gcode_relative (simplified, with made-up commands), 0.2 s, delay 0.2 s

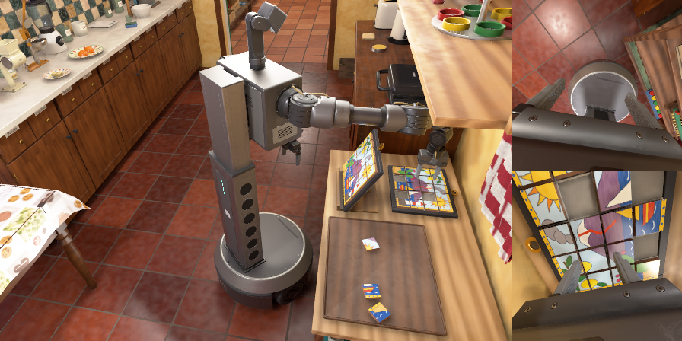R 574 -494 774, -4 3 -100, -70 71 5, 60. L 295 116 643, 0 0 -100, 0 -100 0, 110. Base. Camera -652 -1136 1826, 39 68 -63, 83 -55 -7

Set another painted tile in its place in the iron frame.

T1 G91 G1 X-46.0 Y-15.8 Z2.6 A-0.2 B-0.2 C1.8 S63.0
